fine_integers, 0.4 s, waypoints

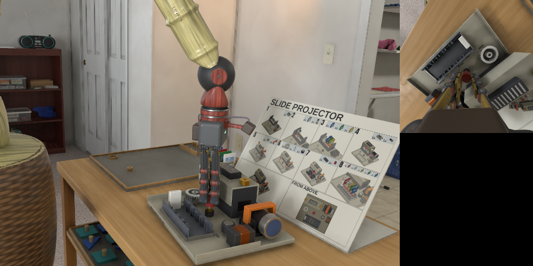R 466 -314 75, 0 -1 -100, 81 58 0, 23. Base. Camera -126 -936 435, 64 73 -24, 76 -65 5
46636,-31440,7489,14356,27838,-114,2328,0,0,0

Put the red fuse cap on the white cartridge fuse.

46612,-31428,6416,14350,27825,-119,0,-4,3,2
